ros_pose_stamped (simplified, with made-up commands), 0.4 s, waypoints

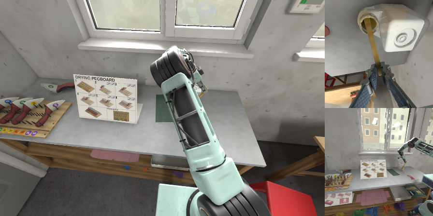R 674 -60 198, 10 -60 -80, 99 15 1, 13. Base. Head 6 49. Camera -2 143 762, 66 7 -75, 10 -99 0
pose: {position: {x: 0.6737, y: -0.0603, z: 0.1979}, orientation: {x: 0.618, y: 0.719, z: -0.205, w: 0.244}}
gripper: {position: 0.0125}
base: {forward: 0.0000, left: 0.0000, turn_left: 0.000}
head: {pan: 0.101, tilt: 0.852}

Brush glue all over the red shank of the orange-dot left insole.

pose: {position: {x: 0.6761, y: -0.0758, z: 0.1834}, orientation: {x: 0.630, y: 0.729, z: -0.171, w: 0.207}}
gripper: {position: 0.0092}
head: {pan: 0.098, tilt: 0.850}
